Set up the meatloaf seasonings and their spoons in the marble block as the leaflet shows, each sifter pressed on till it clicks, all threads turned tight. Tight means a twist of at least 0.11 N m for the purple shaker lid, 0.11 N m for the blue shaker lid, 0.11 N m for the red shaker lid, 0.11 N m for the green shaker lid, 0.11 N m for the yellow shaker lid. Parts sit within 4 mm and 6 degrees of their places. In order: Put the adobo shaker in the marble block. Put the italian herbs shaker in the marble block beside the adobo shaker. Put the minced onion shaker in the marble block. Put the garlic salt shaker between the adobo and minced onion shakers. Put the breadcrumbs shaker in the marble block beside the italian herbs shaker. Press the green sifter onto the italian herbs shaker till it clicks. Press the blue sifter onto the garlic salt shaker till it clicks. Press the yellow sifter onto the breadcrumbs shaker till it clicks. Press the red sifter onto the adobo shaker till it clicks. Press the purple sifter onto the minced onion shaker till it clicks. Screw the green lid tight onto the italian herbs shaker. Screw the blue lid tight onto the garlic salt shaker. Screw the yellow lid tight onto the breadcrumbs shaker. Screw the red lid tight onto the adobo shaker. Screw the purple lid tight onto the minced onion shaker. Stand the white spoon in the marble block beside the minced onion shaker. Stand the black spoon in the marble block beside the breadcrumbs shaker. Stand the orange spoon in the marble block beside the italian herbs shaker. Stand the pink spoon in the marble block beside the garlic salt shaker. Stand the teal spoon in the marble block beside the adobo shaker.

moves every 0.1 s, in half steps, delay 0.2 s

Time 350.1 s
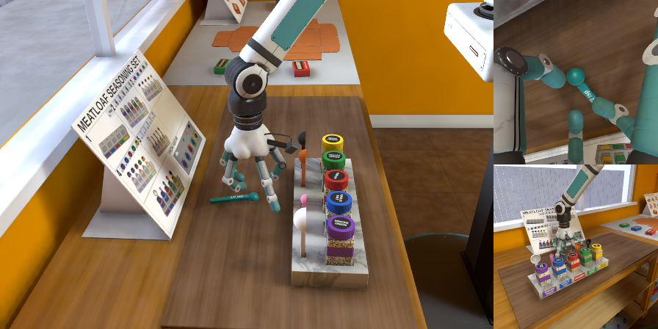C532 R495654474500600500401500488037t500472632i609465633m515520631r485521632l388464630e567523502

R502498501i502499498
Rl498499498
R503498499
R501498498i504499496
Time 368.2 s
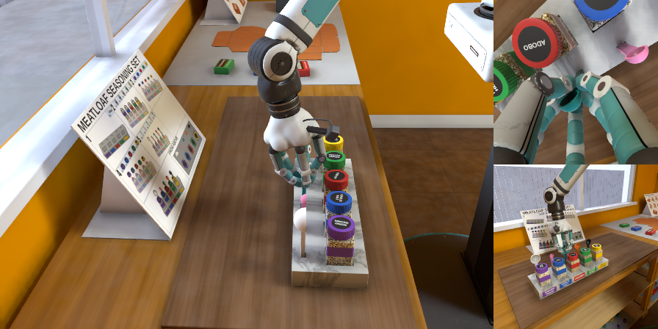C532 R521636453522597498403522510007t500488647i512496649m506508647r493509648l488496649e577511493

R502516501500496500500
R502520501500496500500
R501518503500496500500
R501510503
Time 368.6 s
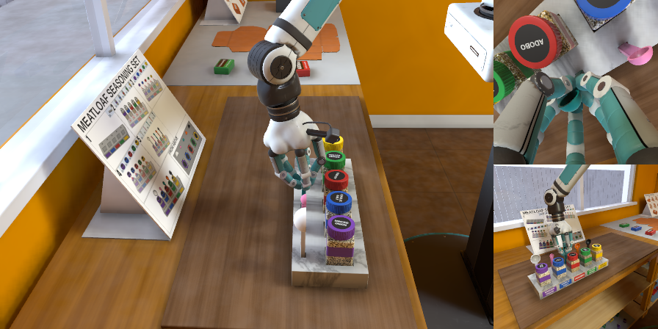C532 R521639453523597498403523508007t500488647i512496649m506508647r493509648l488496649e576513493

hold
hold
Rt500493499i505498501m503504500r497504500l495498500
hold
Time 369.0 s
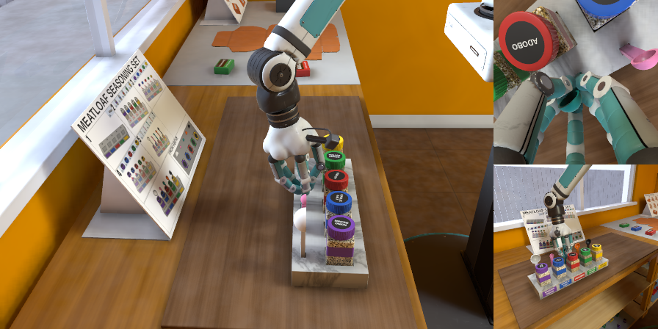C532 R521641453523597499403523507006t500488647i512496649m506508647r493509648l488495649e575514492

Rt500492499i505498500m503504500r497504500
Rt500494500i505498500m503505500r497505500l495499500
Rt500498501i505499500m503504500r497505500l495499500
Ri505499500m503504500r497505500l495499500
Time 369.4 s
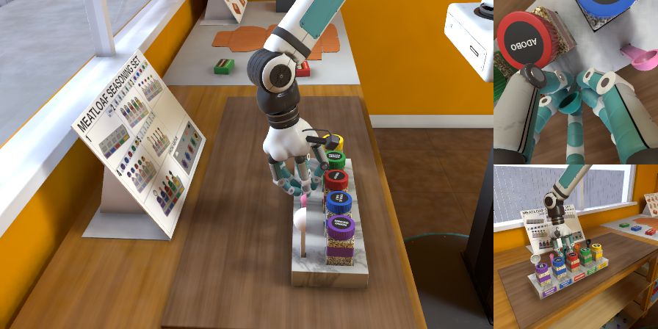C532 R521641453523597499403523507019t500479646i517494649m509512647r490513648l483494649e575514492

Rt500502501i505499500m503504500r497505500l495499500
Rt500501500i505499500m503504500r497504500l495499500
Ri505499500m503504500r497504500l495499500
Ri505498500m503505500r497504500l495498499
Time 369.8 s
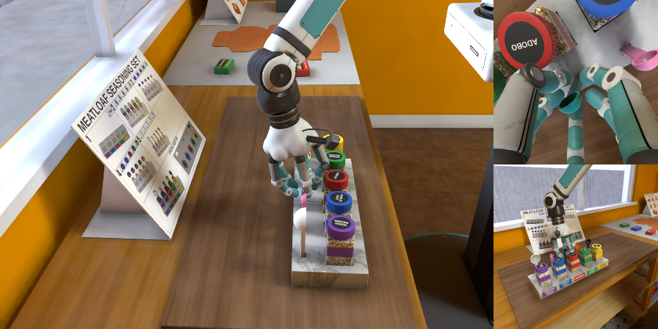C532 R521641453523597499403523507027t500479647i522493649m512517647r487518647l478493648e575514492

Ri505498499m504505500r497504499l495498499
Rl498499499
Ri501500499l499500499
R502496501i500500498
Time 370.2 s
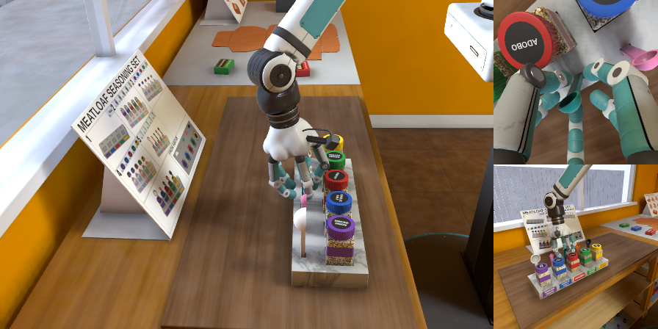C532 R521641453523597499403523507034t500479647i528491648m516522647r484522647l473491647e575514492

R502480501
R504462501
R506444502
R508434501
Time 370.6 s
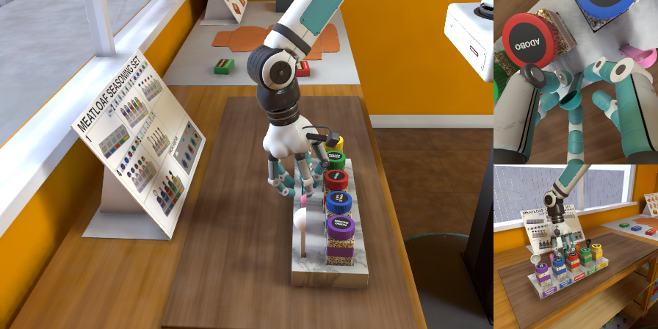C532 R521637453523597499403523507036t500479647i527491646m517523647r483523646l473491647e576512493

R515432501
R518442502
R513464500
hold
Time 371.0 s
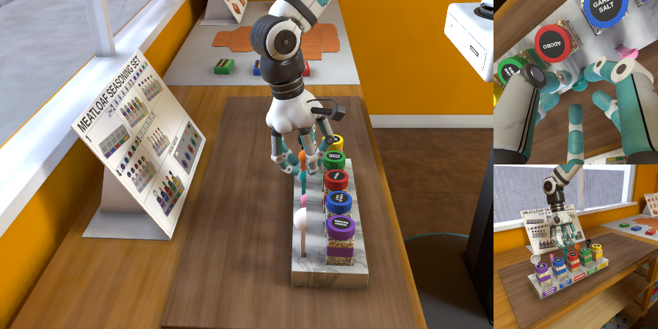C532 R524624453522597499403522507036t500479647i527491646m517523647r483523646l473491647e582503495

hold
hold
R508472503t500489500i532490506m508511498r492511498l467489506
R520450503t500479499i585472483m508512500r492512500l415472482
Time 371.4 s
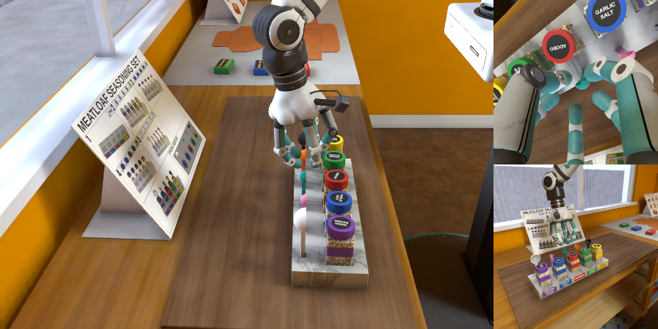C532 R524623453523597499403523507036t500479647i527491646m517523647r483523646l473491647e582502495

R551448498t500485498i578475482m504506499r496506499l423475482
R582462496t500488498i552483477m503504499r497504499l448483477
R599478495t500497498m501501499r499501499
R603492495t500505498i503499497m497496498r503495498l497499497
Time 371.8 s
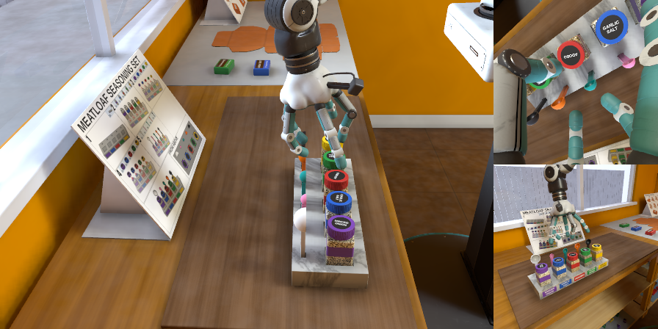C532 R534613452522597499403522507063t500461645i607465635m523532645r477532645l394465635e591493497

R606498493t500499499i502499498m500501499r500500499l498499498
R603498495t500501500i501500499m499499500r501499500l499500499
R590498496t500506497i498501502m497495498r503496498l502501502
R571498496t500499500i501500499m501501500r499502500l499500499
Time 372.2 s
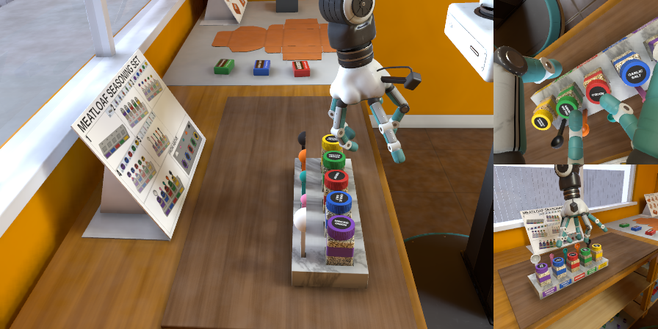C532 R557613450522598499403522507062t500461644i611464630m523532644r477531644l388464630e603483498

R540498499t500503499i499500501m499498499r501498499l501500501
Rt500507497i494502505m496495497r504495497l506502505
R501498503t500497500i502499499m502502500r498502500l498499499
Rt500499500i500501500m500500499r500500499l501500500
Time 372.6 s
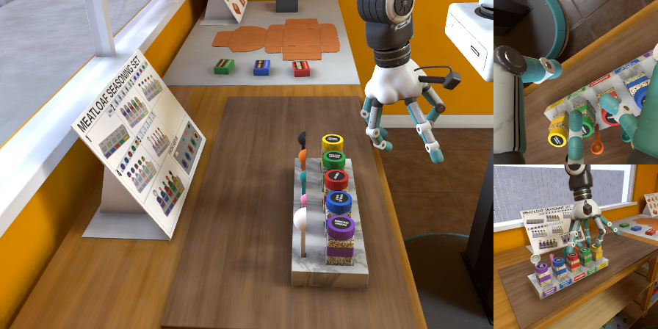C532 R567613449522597499403522507054t500466642i610464632m521529643r479529643l390464632e608481499

Rt500492501i505499496m504505500r496505500l495499496
Rt500496500r498503500
Ri502499498
hold
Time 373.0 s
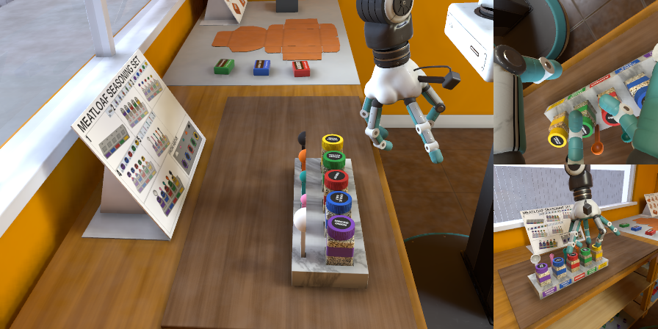C532 R567613449523597499403523507062t500461642i613464629m523531642r477531642l387464629e608481499

hold
hold
hold
hold
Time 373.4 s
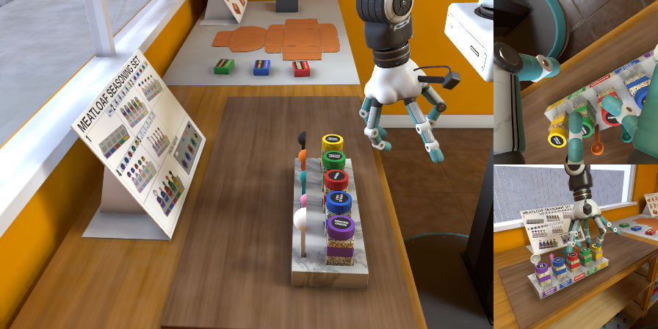C532 R566613449523597499403523507064t500460642i613464629m524532642r477532642l387464629e608481499

hold
hold
hold
hold
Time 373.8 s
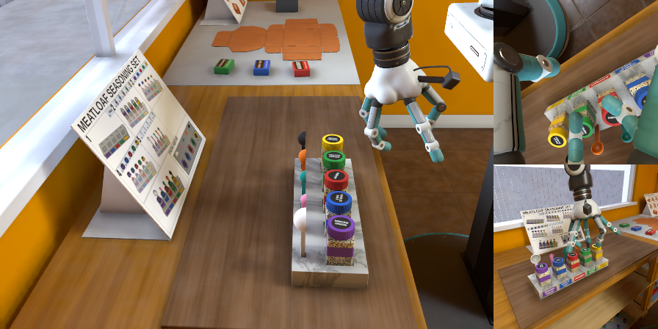C532 R566613449523597499403523507064t500460642i613464629m524532642r477532642l387464629e608481499

done
